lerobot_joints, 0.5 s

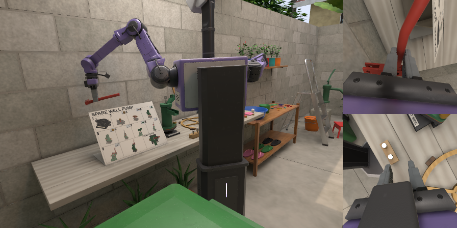R joints 107 46 54 122 -57 -46 -32, 380 -56 959, -11 49 -87, 98 21 0, 36. L joints 156 13 -63 101 38 -69 41, 295 616 1119, 0 -2 -100, -100 -8 0, 16. Torso joints 822. Base. Camera -929 364 1282, 96 -16 -23, -17 -98 -5
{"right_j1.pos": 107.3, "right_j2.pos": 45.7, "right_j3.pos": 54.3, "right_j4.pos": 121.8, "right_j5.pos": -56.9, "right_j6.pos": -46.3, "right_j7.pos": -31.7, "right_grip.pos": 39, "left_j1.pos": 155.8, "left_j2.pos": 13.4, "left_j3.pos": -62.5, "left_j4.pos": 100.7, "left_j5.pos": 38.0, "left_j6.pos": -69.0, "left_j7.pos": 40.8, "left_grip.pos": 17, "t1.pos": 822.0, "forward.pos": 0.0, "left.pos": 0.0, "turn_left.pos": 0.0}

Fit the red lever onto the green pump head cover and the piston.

{"right_j1.pos": 107.4, "right_j2.pos": 45.9, "right_j3.pos": 54.3, "right_j4.pos": 122.0, "right_j5.pos": -57.0, "right_j6.pos": -46.3, "right_j7.pos": -31.7, "right_grip.pos": 39, "left_j1.pos": 156.8, "left_j2.pos": 2.7, "left_j3.pos": -47.6, "left_j4.pos": 96.6, "left_j5.pos": 46.8, "left_j6.pos": -106.6, "left_j7.pos": 20.6, "left_grip.pos": 0, "t1.pos": 821.7, "forward.pos": 0.0, "left.pos": 0.0, "turn_left.pos": 0.0}
